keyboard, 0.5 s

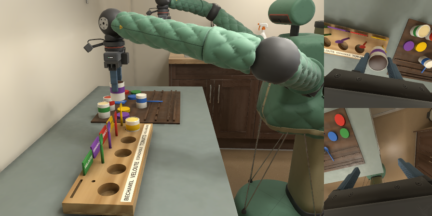R 6 135 1602, 0 100 0, 7 0 100, 110. L -159 237 899, 0 100 0, 7 0 100, 49. Base. Camera 429, 0 34 94, 100 1 0

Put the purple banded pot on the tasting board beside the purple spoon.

L> d22 r7 s117 x3
